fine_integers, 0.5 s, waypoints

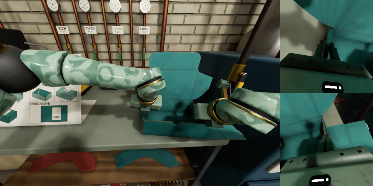R 599 -201 897, 73 0 -68, 0 -100 0, 3. L 619 18 879, 48 7 -87, 0 -100 -9, 21. Base. Head 5 28. Camera 277 8 1156, 88 8 -47, 9 -100 0
59903,-20135,89723,-28817,3,-12487,258,61927,1796,87945,-29630,341,-7585,2081,0,0,0,858,4893

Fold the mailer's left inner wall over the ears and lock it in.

59996,-19985,88708,-28933,-3,-12389,18,62117,2033,86148,-29345,411,-7601,1181,5,12,2,855,4895
